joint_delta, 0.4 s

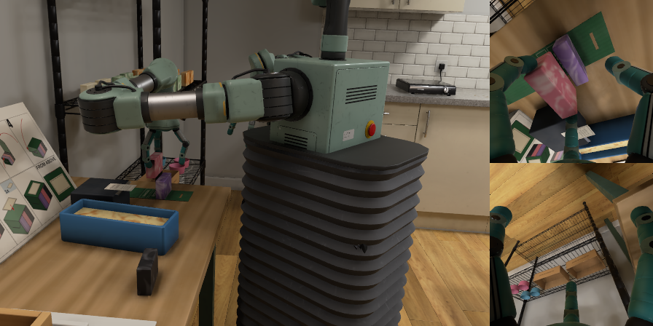R joints 93 26 -83 134 128 -113 77, 346 -61 921, 8 6 -99, 36 93 9, 142, tips 0 -82 147, 71 41 147, -71 41 147. L joints 79 53 -72 125 134 -126 153, 403 246 891, 0 0 -100, -78 -63 0, 91, tips 0 53 147, 47 -26 147, -47 -27 147. Torso joints 289. Base. Camera -595 983 1258, 65 -70 -29, -73 -69 4

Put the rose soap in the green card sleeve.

Rt500500500i500500500m500500500 L412500509495398538458485t500500500i488502499m511502499 B500500500
